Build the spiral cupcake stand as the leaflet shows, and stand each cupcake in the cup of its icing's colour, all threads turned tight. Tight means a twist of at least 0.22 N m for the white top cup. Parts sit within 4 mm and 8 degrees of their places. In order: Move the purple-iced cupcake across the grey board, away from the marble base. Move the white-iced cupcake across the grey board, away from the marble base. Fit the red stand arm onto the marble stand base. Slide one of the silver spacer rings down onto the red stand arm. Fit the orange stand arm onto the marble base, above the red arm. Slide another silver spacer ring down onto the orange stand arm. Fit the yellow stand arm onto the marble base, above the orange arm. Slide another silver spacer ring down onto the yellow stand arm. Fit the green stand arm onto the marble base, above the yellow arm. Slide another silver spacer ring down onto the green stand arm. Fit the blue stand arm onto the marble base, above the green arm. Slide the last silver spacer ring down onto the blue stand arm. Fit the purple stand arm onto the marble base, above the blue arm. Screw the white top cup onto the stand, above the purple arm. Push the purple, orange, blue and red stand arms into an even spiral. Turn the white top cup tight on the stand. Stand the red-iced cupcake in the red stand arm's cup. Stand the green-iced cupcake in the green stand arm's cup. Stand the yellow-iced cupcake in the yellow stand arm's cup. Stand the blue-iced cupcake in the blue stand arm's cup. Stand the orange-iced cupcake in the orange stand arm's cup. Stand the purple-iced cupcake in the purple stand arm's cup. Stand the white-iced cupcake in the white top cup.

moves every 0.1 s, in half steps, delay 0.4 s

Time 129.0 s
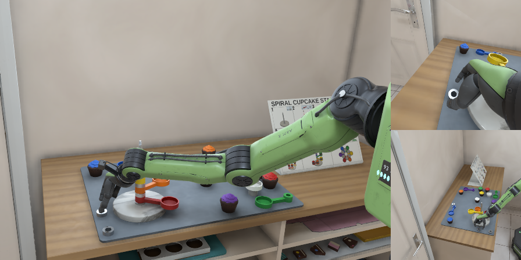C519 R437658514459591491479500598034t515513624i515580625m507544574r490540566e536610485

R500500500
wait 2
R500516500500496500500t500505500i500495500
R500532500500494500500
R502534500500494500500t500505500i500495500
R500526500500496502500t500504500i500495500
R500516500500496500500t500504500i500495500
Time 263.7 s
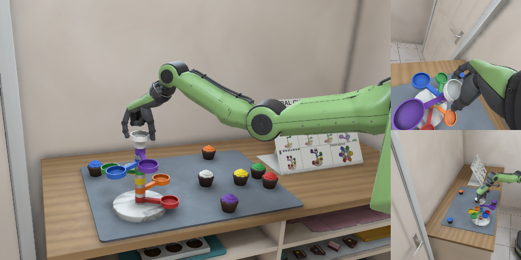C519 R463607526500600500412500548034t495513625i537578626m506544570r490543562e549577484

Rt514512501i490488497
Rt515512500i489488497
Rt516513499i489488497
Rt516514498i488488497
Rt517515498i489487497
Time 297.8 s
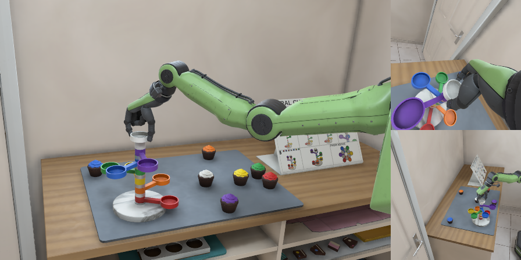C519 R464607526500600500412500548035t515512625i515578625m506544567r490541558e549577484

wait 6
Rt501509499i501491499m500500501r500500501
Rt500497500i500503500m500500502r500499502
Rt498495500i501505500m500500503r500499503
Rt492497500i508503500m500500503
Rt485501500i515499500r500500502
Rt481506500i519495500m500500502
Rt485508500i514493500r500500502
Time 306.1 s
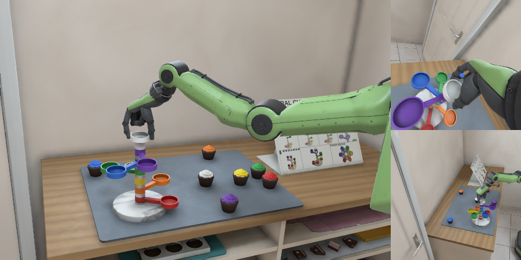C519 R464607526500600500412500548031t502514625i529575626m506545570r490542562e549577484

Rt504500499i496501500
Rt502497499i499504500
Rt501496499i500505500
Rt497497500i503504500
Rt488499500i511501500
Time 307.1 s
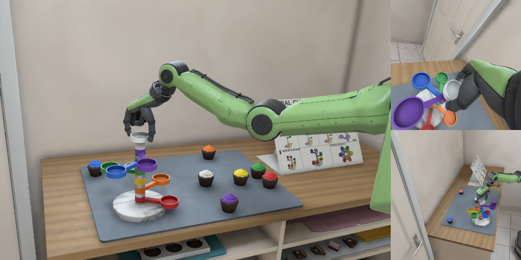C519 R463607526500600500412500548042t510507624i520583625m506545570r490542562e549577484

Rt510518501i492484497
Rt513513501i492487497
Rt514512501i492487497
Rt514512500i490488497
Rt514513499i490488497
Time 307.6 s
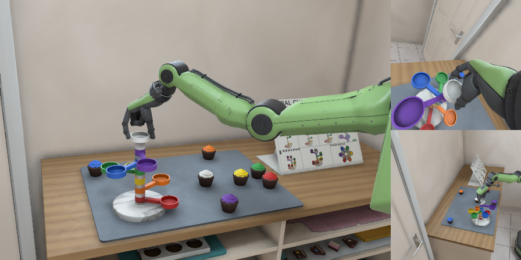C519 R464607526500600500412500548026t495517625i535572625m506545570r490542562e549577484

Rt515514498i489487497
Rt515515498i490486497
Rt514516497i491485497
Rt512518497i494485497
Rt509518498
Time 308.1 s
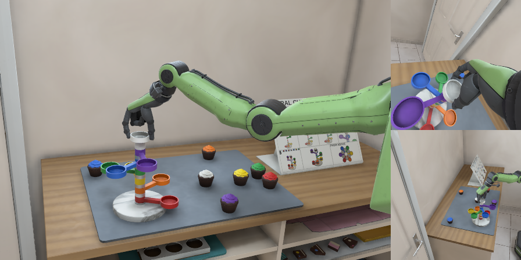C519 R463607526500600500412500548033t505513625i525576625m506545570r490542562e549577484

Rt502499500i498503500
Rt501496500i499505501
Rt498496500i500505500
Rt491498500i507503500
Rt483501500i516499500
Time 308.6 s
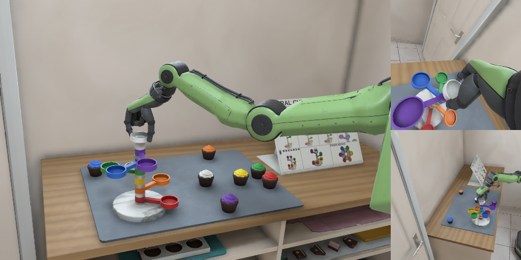C519 R464607526500600500412500548035t518511625i513578625m506545570r490542562e549577484

Rt479506499i521495500
Rt483508499i516492500
Rt493511500i506489499
Rt504515501i497485498
Rt510518501i493483497
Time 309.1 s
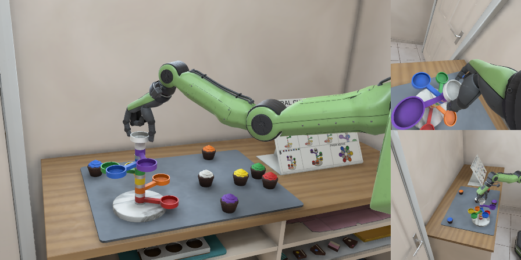C519 R463607526500600500412500548041t505508625i524582626m506545570r490542562e549577484

Rt513514501i493486497
Rt513513501i492487498
Rt514512500i491487497
Rt514513499i490488497
Rt515513499i489487497
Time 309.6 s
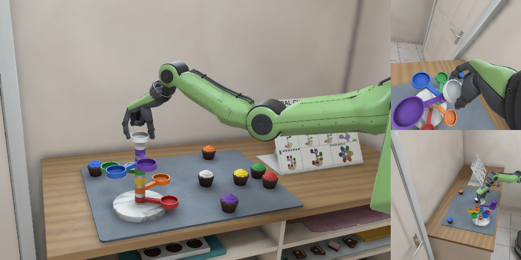C519 R464607526500600500412500548026t495517625i535572625m506545570r490542562e549577484

Rt515514498i489487497
Rt515516498i490486497
Rt513517497i492485497
Rt511518498
Rt504500499i497501500
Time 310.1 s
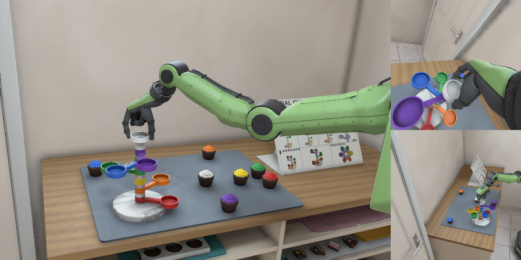C519 R463607526500600500412500548033t505513625i525576625m506545570r490542562e549577484

Rt501497500i499504501
Rt500496500i499505501
Rt495497500i504503500
Rt487500500i513500499
Rt479504500i520496499
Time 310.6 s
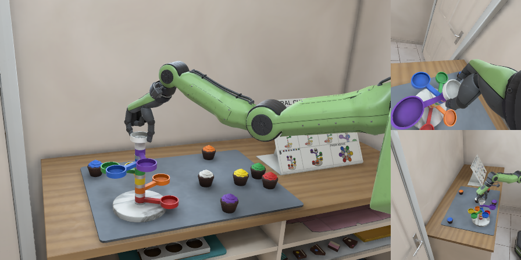C519 R464607526500600500412500548038t517510624i513580625m506545570r490542562e549577484

Rt480507499i519494500
Rt489510500i511492500
Rt500514501i500487499
Rt508518501i493483498
Rt513515501i492486497
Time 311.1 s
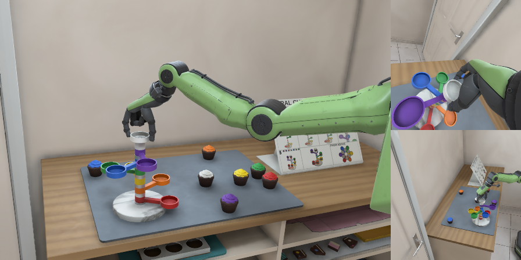C519 R463607526500600500412500548039t501509625i529580625m506545570r490542562e549577484

Rt513513501
Rt513512500i491487497
Rt513513500i491487497
Rt514514499i490488497
Rt515515498i490487497
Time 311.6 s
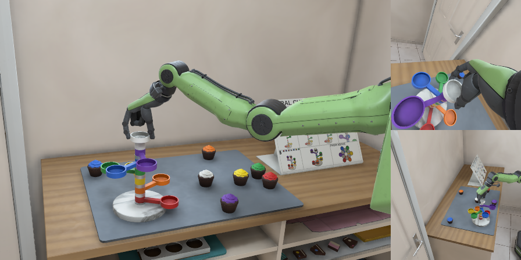C519 R464607526500600500412500548027t496517625i534573625m506545570r490542562e549577484

Rt515516498i490486497
Rt514517497i491485497
Rt512518497
Rt505501499i496501500
Rt502498499i498503500
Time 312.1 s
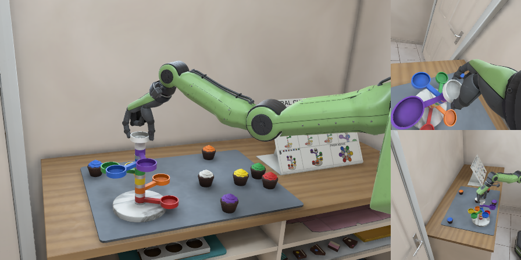C519 R464607526500600500412500548034t507512625i523577626m506545570r490542562e549577484

Rt501496500i499505500
Rt498497500i501504500
Rt490499500i509502500
Rt481503500i517497500
Rt478506500i520493500
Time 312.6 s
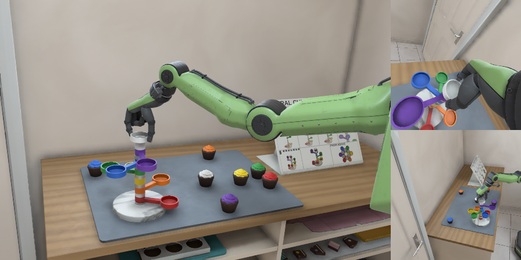C519 R464607526500600500412500548039t517509624i513581625m506545570r490542562e549577484

Rt485508500i515492500
Rt496512501i504489500
Rt506517501i496485498
Rt509519501i492483497
Rt513514501i493486497
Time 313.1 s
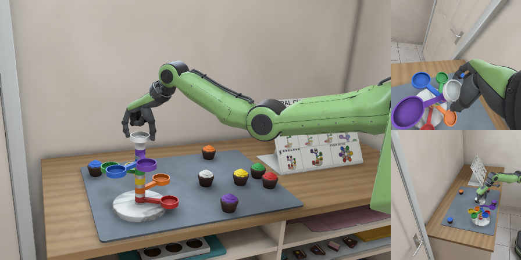C519 R463607526500600500412500548036t497510624i532579625m506545570r490542562e549577484

Ri492487497
Rt514512500i490487497
Rt514513499i489487497
Rt516514499i489487497
Rt516515498i490486497
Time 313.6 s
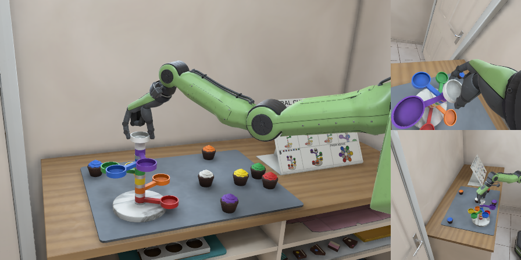C519 R464607526500600500412500548027t496517625i534573625m506545570r490542562e549577484

Rt515517498i491485497
Rt513518497i493485497
Rt510519497i496484497
Rt503500499i497502500
Rt501496500i499505500
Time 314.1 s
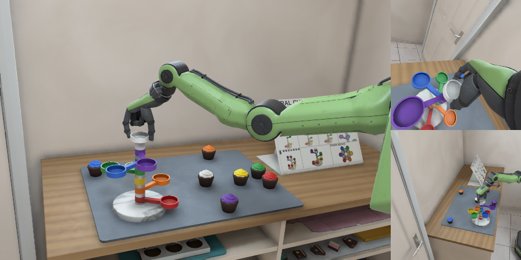C519 R463607526500600500412500548035t509511625i521577626m506545570r490542562e549577484

Rt499496500i499505500
Rt493498500i505503500
Rt484501500i514499500
Rt479505500i521495500
Rt481507499i518493500
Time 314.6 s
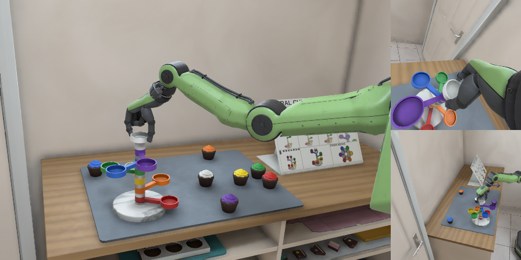C519 R464607526500600500412500548039t517509625i513581625m506545570r490542562e549577484

Rt492510500i509491500
Rt502515501i498486499
Rt509518501i493483497
Rt513514501i493486497
Rt513513501i492487497
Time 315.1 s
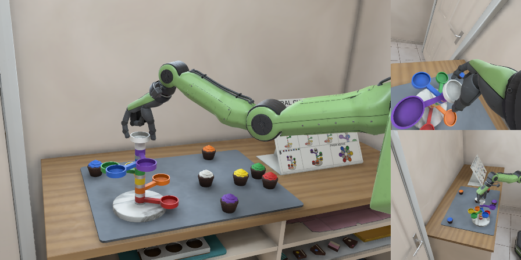C519 R463607526500600500412500548034t494512624i535578625m506545570r490542562e549577484

Rt513512500i491487497
Rt514513500i490487497
Rt515514499i490487497
Rt515514498i489487496
Rt515516498i490486497
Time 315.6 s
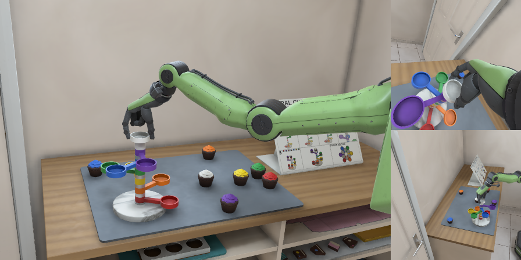C519 R464607526500600500412500548028t498516625i533573626m506545570r490542562e549577484

Rt514517497i491485497
Rt512518498
Rt505501499i496500500
Rt502498499i499503500
Rt501496499i499504500
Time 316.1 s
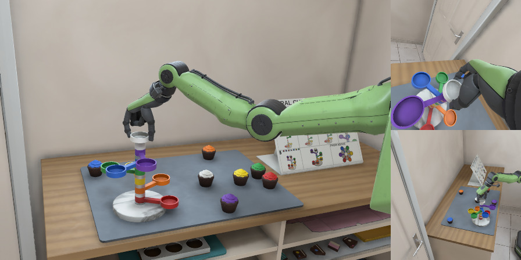C519 R463607526500600500412500548035t510511625i519578625m506545570r490542562e549577484

Rt497497500i503503500
Rt488499500i511501500
Rt480504500i519497500
Rt479507500i520494500
Rt487509500i512492500
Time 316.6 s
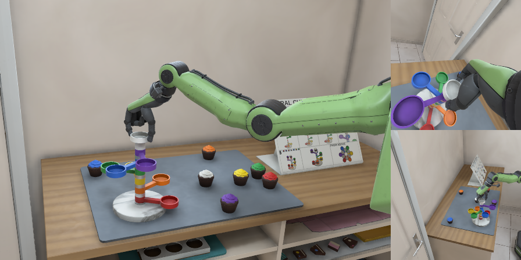C519 R463607526500600500412500548040t517508624i513582625m506545570r490542562e549577484

Rt498513501i502488499
Rt507517501i494484498
Rt510518501i493484497
Rt513513501i493487497
Rt513512501i492487497
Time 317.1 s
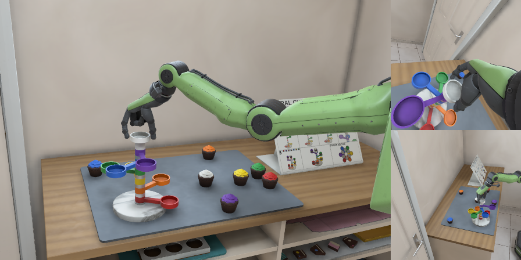C519 R463607526500600500412500548032t493514624i535576625m506545570r490542562e549577484

Rt513512500i491487497
Rt514513500i491487497
Rt514513499i491487497
Rt514514499i491487497
Rt514515498i492486497
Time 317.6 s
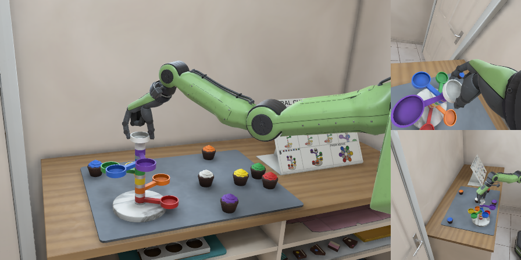C519 R464607526500600500412500548028t498516625i532573625m506545570r490542562e549577484

Rt513516498i493486497
hold
Rt502499500i498503500
Rt500496500i500505500
Rt498496500i502505500
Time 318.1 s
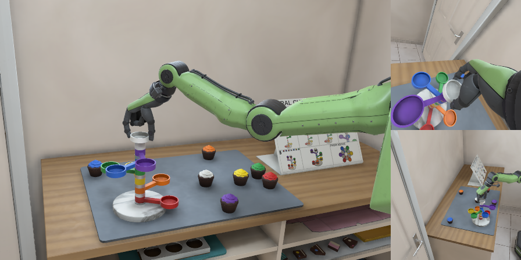C519 R463607526500600500412500548034t507512625i522577626m506545570r490542562e549577484

Rt494499500i507502500
Rt487502500i512498500
Rt485506499i515494500
Rt488508499i511493500
Rt497511500i504491499
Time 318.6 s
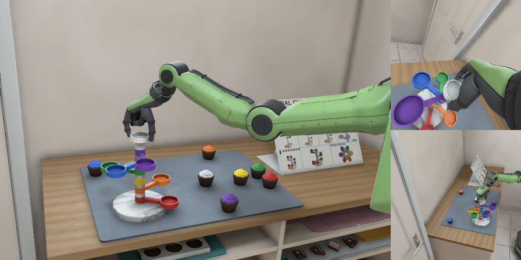C519 R463607526500600500412500548041t508507625i521582625m506545570r490542562e549577484

Rt505515501i496486498
Rt509518501i492483497
Rt513514502i493486498
hold
Rt512513501i493487497
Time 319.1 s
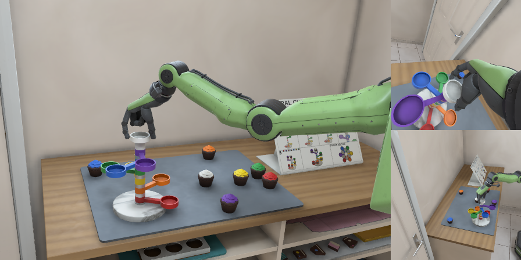C519 R464607526500600500412500548028t494516624i535574625m506545570r490542562e549577484

Ri492487497
Rt511513500
Rt511513500
Rt511514500i494487497
Rt511514500i494487497
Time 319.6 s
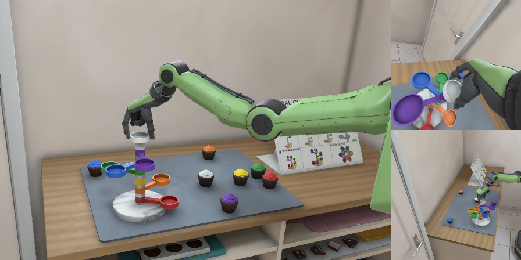C519 R464607526500600500412500548028t497516625i534573625m506545570r490542562e549577484

hold
Rt506516499
Rt501508500i499494499
Rt497499500i502502500
Rt498497500i502504500
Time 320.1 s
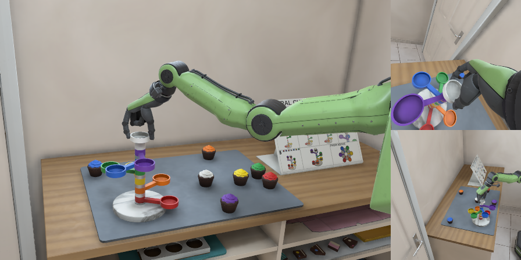C519 R463607526500600500412500548030t500514625i530574625m506545570r490542562e549577484

Rt503495500i498506500
Rt509495500i491506500
Rt515495500i486505500
Rt514497500i487503500
Rt499501500i500501500m500500501
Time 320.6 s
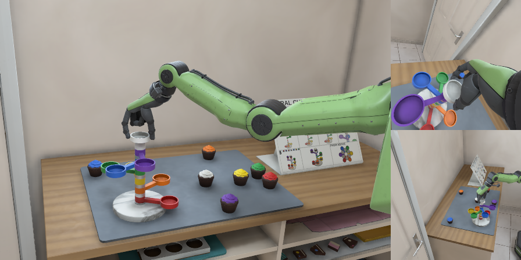C519 R463607526500600500412500548034t497512625i532577625m506545570r490542562e549577484

Rt503501500i497502500m500499504r500499503
Rt503501500m500499504r500499504
Rt506493500i495508500r500499504
hold
hold
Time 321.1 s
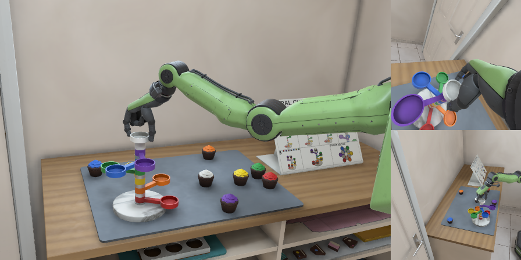C519 R464607526500600500412500548041t510508625i519583626m506544570r490542562e549577484

hold
R499500496
R490498482499496499500
R481496466497492494500
R468498450497488497500
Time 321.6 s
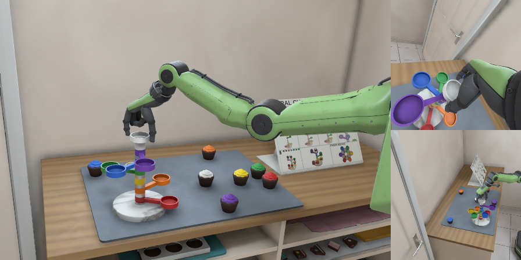C519 R464607526500600500412500548051t515502625i515591626m506544574r490540566e549577484

R460504439499486501500
R455518437500486503500
R455528443501486504500
R467538454501488504500
R478540466503490503500
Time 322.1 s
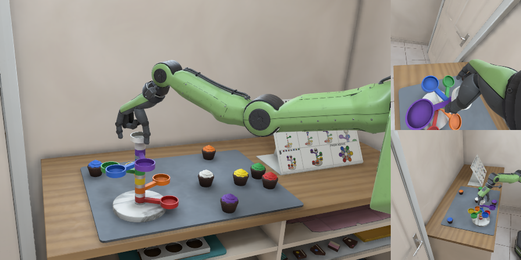C519 R457607516502600498409502541051t515502625i515591626m506544574r490540566e545573480

R488538476501494501500
R495532483500496500500
R507520490
R520506497500498500500
R525500500
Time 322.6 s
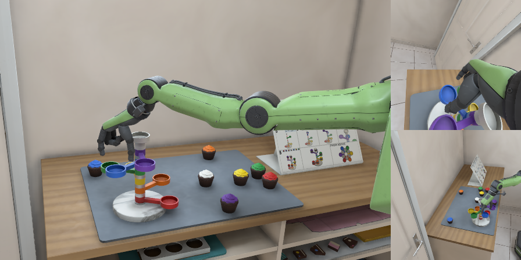C519 R449616505499600500405499531051t515502625i515591626m506544574r490540566e542570475

R524500502
R520500500t500499499
R514500500t499497499
R508500500
Rt498495499
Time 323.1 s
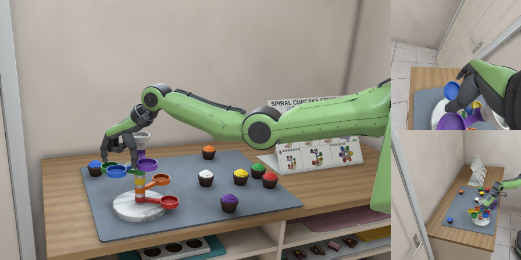C519 R453619504499600500405499530049t516504625i515591626m506544574r490540566e545581473

Rt499497499
Rt499499500
hold
Rt500501501
hold
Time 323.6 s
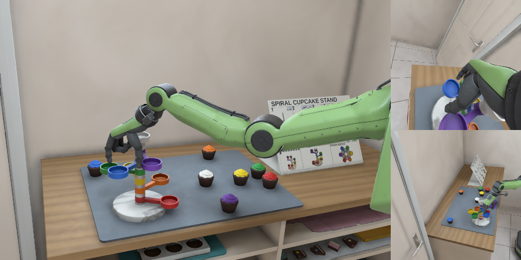C519 R456619504500600500405500530051t515501624i515591626m506544574r490540566e546584473

hold
R504500501
R507500501500500500500
hold
R503500500
hold
Rt500499499
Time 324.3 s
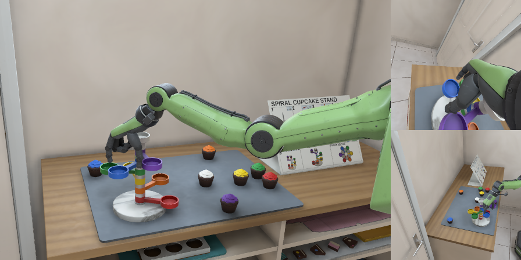C519 R456619504500600500405500530051t515502625i515591626m506544574r490540566e547585473

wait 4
R503500500
R504500501
R504500501
hold
hold
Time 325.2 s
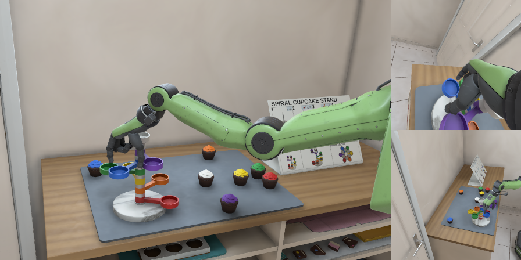C519 R457619504500600500405500530051t515502624i515591626m506544574r490540566e547585473

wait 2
R496480507500502503500t498499501
R490454513503504506500
R487428524503506509500
R490414532503508509500t500500499
R501414547501512507500t501501500
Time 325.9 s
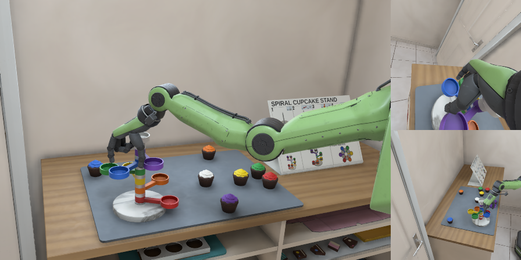C519 R457618504500600500405500531050t516502624i515591626m506544574r490540566e547585473

R516428557499516504500
R533458568497520497500t501500500
R546488575494520491500
R553524577494520489500
R554548573494520489500
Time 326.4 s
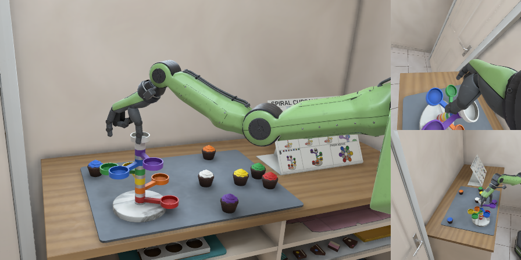C519 R455598514493600502408493539051t515502625i515591626m506544574r490540566e545575479

R552572564494518489500
R547582557496514490500
R539592549497510491500
R532596541500510494500
R525602531501508499500
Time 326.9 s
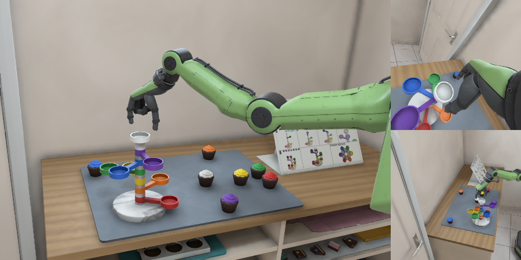C519 R468602533501600498417502555051t515502624i515591626m506544574r490540566e551575489

R520604523
R511606511504502504500
R504602504504502507500
R500584497506500509500
R499558493506500509500
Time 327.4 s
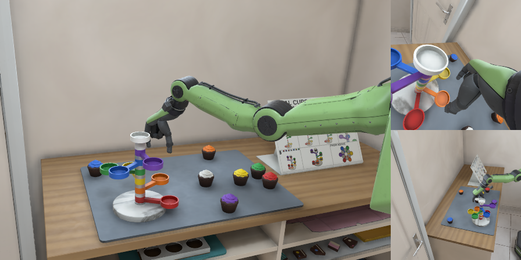C519 R477628544506600496422507563051t515502624i515591626m506544574r490540566e556582492

R503532492
R509510492
R510500493500502500500
R509500494
R504498499
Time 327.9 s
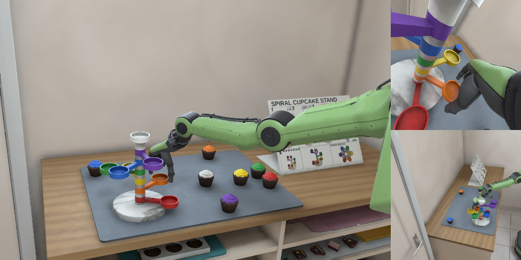C519 R478650544501600500423501563051t515502624i515591626m506544574r490540566e558589490

R504500499
hold
R501500499
hold
hold
